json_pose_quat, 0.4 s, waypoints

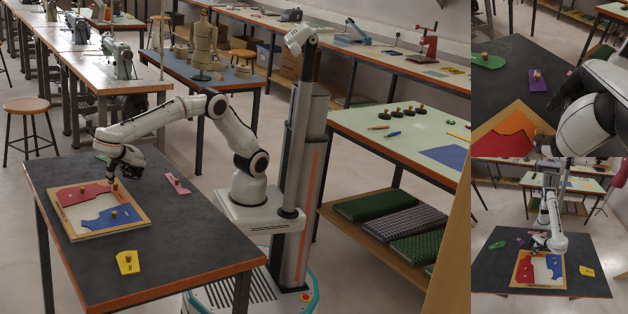R 601 57 870, 20 -35 -92, -82 -57 5, 26, tips 21 33 177, 22 100 178, 9 62 105, -14 57 94, -31 55 85. Base. Camera 754 1751 1711, -31 -86 -40, -95 30 8
{"arm": {"position": [0.601, 0.057, 0.870], "rotation": [0.114, 0.870, -0.448, 0.171], "gripper": 0.026, "thumb": [0.021, 0.033, 0.177], "index": [0.022, 0.100, 0.178], "middle": [0.009, 0.062, 0.105], "ring": [-0.014, 0.057, 0.094], "little": [-0.031, 0.055, 0.085]}, "base": [0.000, 0.000, 0.000]}

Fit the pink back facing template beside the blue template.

{"arm": {"position": [0.469, 0.046, 0.879], "rotation": [0.071, 0.949, -0.237, 0.198], "index": [0.021, 0.099, 0.178], "little": [-0.030, 0.055, 0.085]}}
